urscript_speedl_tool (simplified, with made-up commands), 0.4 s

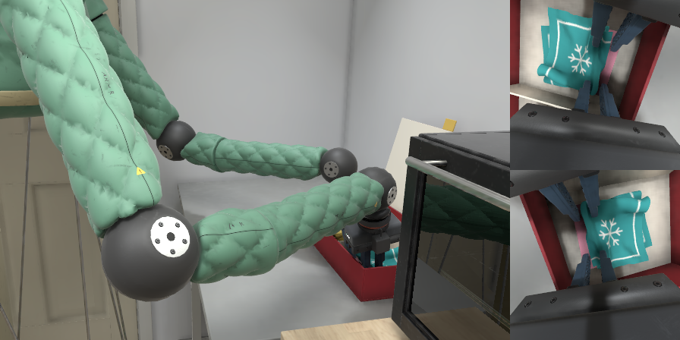R 267 466 916, 14 95 28, 96 -20 21, 18. L 250 466 994, 24 95 -20, -96 20 -21, 18. Base. Camera 506, 0 26 97, 100 -1 0

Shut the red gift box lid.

right: speedl(in_tool([0.004, -0.017, -0.016, 0.01, 0.00, 0.00]), a=5)
right: rq_move(213)
left: speedl(in_tool([0.003, 0.017, -0.017, -0.02, 0.00, -0.01]), a=5)
left: rq_move(213)
set_base([0.000, 0.000, 0.000])
